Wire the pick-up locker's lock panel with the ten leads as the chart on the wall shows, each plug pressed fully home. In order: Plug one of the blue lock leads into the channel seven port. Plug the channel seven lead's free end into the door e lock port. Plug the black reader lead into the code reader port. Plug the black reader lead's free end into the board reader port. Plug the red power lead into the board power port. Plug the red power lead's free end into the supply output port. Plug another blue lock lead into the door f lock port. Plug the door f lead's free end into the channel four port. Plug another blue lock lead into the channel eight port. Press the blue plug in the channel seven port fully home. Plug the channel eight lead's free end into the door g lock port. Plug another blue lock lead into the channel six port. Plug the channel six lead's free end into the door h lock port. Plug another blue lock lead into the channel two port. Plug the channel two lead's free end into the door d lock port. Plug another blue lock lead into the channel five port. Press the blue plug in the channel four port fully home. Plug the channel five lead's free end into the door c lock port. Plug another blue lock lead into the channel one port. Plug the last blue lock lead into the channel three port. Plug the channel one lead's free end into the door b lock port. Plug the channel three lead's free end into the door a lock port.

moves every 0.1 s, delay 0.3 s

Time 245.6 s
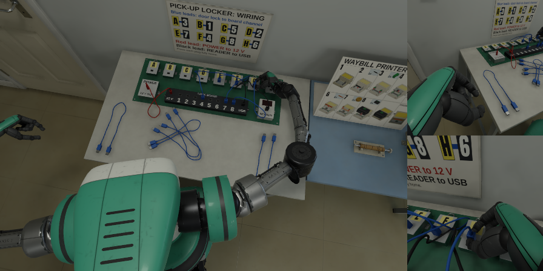C571 R562755403439578513523501597002t517534624i517556626m506545563r490543556l478542551e577690294 L339712325560580489475506403009t515471624i515436626m507457574r490460566l479461559e331681230

R500506497502497500500t504532484
R500509497t503532485
R500509497
R499511496
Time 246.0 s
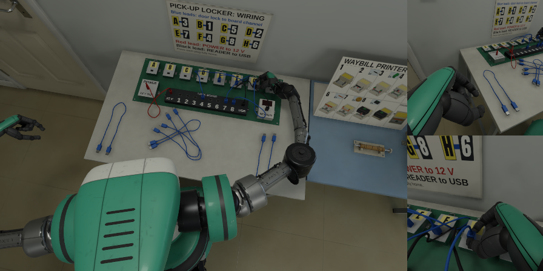C571 R562755402438577513520499598001t516535624i516556625m506545563r490543556l478542551e577693294 L339712325560579489475506403009t515471624i515436626m507457574r490460566l479461559e331682230

R499513496e500507498
R499514496e500508498
R500515496e499507499
R499512496e500505500
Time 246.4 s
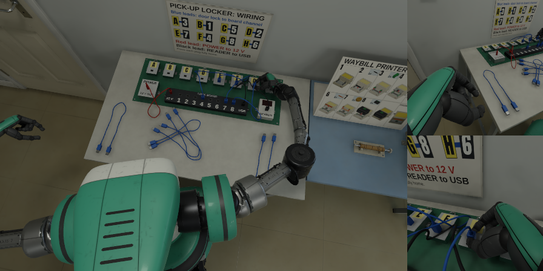C571 R562756402438577514520497598001t516535624i516557625m506545563r490543556l478542551e577694293 L339712325560579489475506403009t515471624i515436626m507457574r490460566l479461559e331681230

R499512496t503530486i507466482
hold
hold
hold
